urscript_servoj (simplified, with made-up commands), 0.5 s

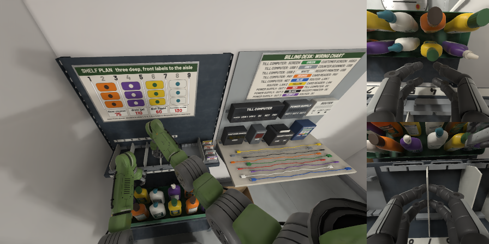R joints -29 43 24 28 142 113 83, 607 92 999, 4 0 -100, 1 100 1, 0, tips 18 -6 146, 18 6 146, -18 7 146, -18 -6 146. L joints 5 -8 35 78 135 126 40, 484 234 911, 6 0 -100, 0 100 0, 20, tips 19 18 147, 18 -18 147, -18 -17 146, -18 18 146. Torso joints 836. Base. Camera 118 -8 1692, 75 -8 -65, -11 -99 0
right: servoj([-0.5086, 0.7425, 0.4175, 0.4860, 2.4841, 1.9647, 1.4427])
right: rq_move(255)
right: set_thumb([0.018, -0.006, 0.146])
right: set_index([0.018, 0.006, 0.146])
right: set_middle([-0.018, 0.007, 0.146])
right: set_ring([-0.018, -0.006, 0.146])
left: servoj([0.0892, -0.1397, 0.6045, 1.3600, 2.3630, 2.2061, 0.7028])
left: rq_move(215)
left: set_thumb([0.019, 0.018, 0.147])
left: set_index([0.018, -0.018, 0.147])
left: set_middle([-0.018, -0.017, 0.146])
left: set_ring([-0.018, 0.018, 0.146])
set_torso([0.836])
set_base([0.000, 0.000, 0.0000])

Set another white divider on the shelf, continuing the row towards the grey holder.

right: servoj([-0.5095, 0.7519, 0.3834, 0.4846, 2.5015, 1.9288, 1.4638])
right: set_thumb([0.018, 0.009, 0.136])
right: set_index([0.018, -0.018, 0.131])
right: set_middle([-0.018, -0.018, 0.131])
right: set_ring([-0.018, 0.017, 0.132])
left: set_middle([-0.018, -0.018, 0.146])
set_base([0.000, 0.000, -0.0001])
